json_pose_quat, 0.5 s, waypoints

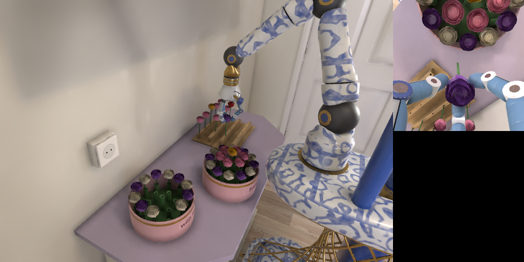R 444 -41 244, 0 0 -100, 94 34 1, 29, tips 0 -22 146, 20 12 146, -19 11 146. Base. Camera 96 815 725, 43 -74 -52, -86 -51 3
{"arm": {"position": [0.444, -0.041, 0.244], "rotation": [0.002, 0.576, 0.817, 0.002], "gripper": 0.029, "thumb": [0.000, -0.022, 0.146], "index": [0.020, 0.012, 0.146], "middle": [-0.019, 0.011, 0.146]}, "base": [0.000, 0.000, 0.000]}

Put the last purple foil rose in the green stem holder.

{"arm": {"position": [0.438, 0.087, 0.254], "rotation": [-0.001, 0.571, 0.821, 0.003], "gripper": 0.015, "thumb": [0.000, -0.020, 0.145], "index": [0.016, 0.010, 0.144], "middle": [-0.014, 0.009, 0.145]}}
